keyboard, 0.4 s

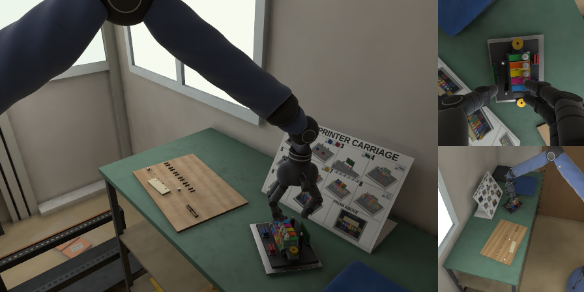R 209 624 756, -1 100 -1, -100 -1 -1, 48, tips 0 -37 176, 15 33 176, -15 35 178. Base. Camera 736, 0 47 88, 100 1 0

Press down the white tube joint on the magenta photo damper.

> r2 w1 z2 index 0 1 1
